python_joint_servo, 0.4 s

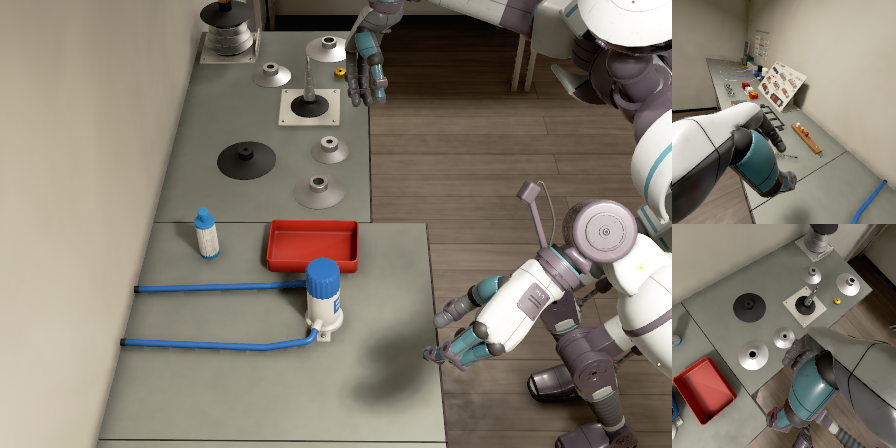R joints 122 52 -55 123 -80 115 -26, 596 -160 223, 3 61 -79, 18 -78 -59, 82, tips 21 7 154, 30 109 155, 6 110 155. L joints 49 78 15 136 52 -89 112, 639 435 245, 62 -33 -71, -49 -87 -2, 23, tips 22 -28 153, 22 -87 154, 9 -54 93. Torso joints 292. Camera 898 1057 1114, -13 -70 -70, -98 20 -1
right.servo_j([2.131, 0.903, -0.959, 2.152, -1.404, 2.009, -0.448])
right.gripper.move(0.082)
right.move_thumb(0.021, 0.007, 0.154)
right.move_index(0.030, 0.109, 0.155)
right.move_middle(0.006, 0.110, 0.155)
left.servo_j([0.862, 1.353, 0.260, 2.369, 0.916, -1.555, 1.949])
left.gripper.move(0.023)
left.move_thumb(0.022, -0.028, 0.153)
left.move_index(0.022, -0.087, 0.154)
left.move_middle(0.009, -0.054, 0.093)
torso.move(0.292)

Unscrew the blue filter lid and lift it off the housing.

right.servo_j([2.406, 0.672, -1.350, 1.874, -1.186, 2.012, -0.085])
right.move_thumb(0.022, 0.007, 0.154)
right.move_middle(0.006, 0.109, 0.154)
left.servo_j([1.017, 1.480, 0.044, 2.351, 0.975, -1.482, 2.039])
left.gripper.move(0.027)
left.move_thumb(0.022, -0.026, 0.153)
left.move_index(0.022, -0.091, 0.155)
left.move_middle(0.009, -0.055, 0.093)
